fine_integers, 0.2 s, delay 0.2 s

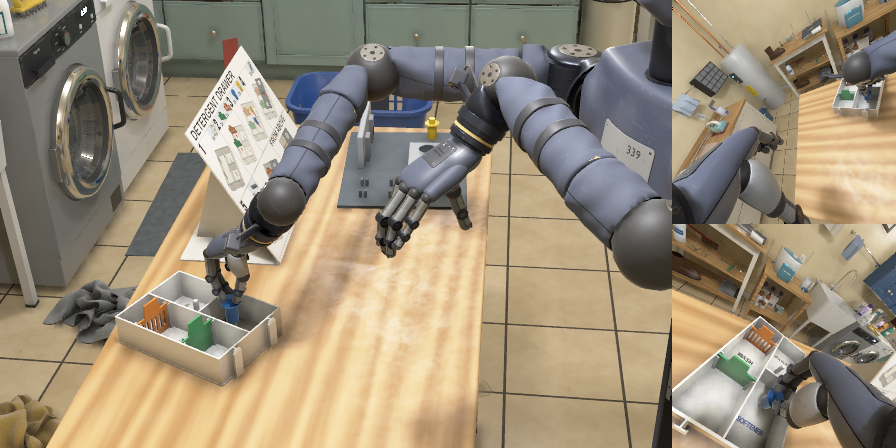R 673 -246 960, 1 -1 -100, 62 -78 1, 5, tips 15 35 125, 24 57 125, 6 54 125, -10 43 56, -22 42 51. L 466 65 1202, 0 0 -100, -100 0 0, 96, tips 15 12 123, 21 -106 124, 4 -106 125, -13 -107 122, -28 -104 102. Base. Camera 946 1132 1909, -27 -82 -51, -94 34 -4
67272,-24588,96042,29582,10328,41,529,1477,3525,12468,2353,5670,12532,583,5436,12550,-1045,4314,5577,-2201,4209,5106,46580,6500,120221,22214,-22205,-4,9600,1507,1199,12309,2108,-10567,12423,399,-10621,12529,-1253,-10687,12155,-2813,-10439,10221,0,0,0

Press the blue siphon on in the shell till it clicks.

67230,-24633,95015,29578,10320,51,0,1634,4398,12239,2235,5136,12342,578,5165,12423,-1065,4348,5555,-2149,4156,5169,46580,6488,120221,22223,-22213,10,9600,1507,1198,12309,2108,-10567,12423,399,-10621,12529,-1253,-10687,12155,-2813,-10439,10221,2,0,-3
